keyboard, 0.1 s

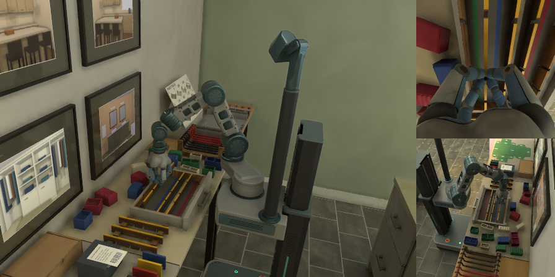R -171 877 1419, 1 100 2, 50 1 -87, 7, tips 0 -13 156, 13 0 156, 0 13 156, -13 0 156. Base. Camera 1749, 3 41 91, 100 -7 0

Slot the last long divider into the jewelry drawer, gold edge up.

> d1 f2 s1 x7
